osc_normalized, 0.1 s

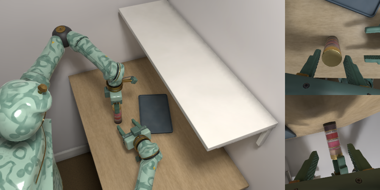R 457 196 72, -27 93 -25, -96 -28 0, 62. L 430 282 112, -1 1 -100, -9 -100 -1, 50. Base. Camera 348 -500 1033, 17 65 -74, 97 -24 1

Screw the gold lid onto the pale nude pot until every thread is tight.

[0.000, 0.000, 0.000, 0.000, 0.000, 0.000, -0.13, -0.003, 0.002, 0.003, 0.000, 0.000, 0.000, 0.35, 0.000, 0.000, 0.000]
